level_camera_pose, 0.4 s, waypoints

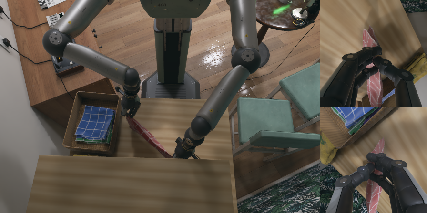R -186 1051 392, -19 95 -25, 58 31 75, 0, tips 0 -7 145, 23 -4 144, 0 9 149, -23 -4 144. L 58 1052 165, -23 95 -20, -73 -30 -61, 0, tips 0 10 145, 23 5 144, 0 -7 149, -23 4 144. Base. Camera 2008, -2 93 38, 100 3 0
R453763348481595475558531575000t500500500i500500500m500500500r500500500 L514763291477595480427470439000t500500500i500500500m500500500r500500500 B500500500

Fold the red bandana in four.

R454767349481595475558531576000t500510495m500488495 L516767293477595480427470439000t500490496i500499499m500512495r500500499
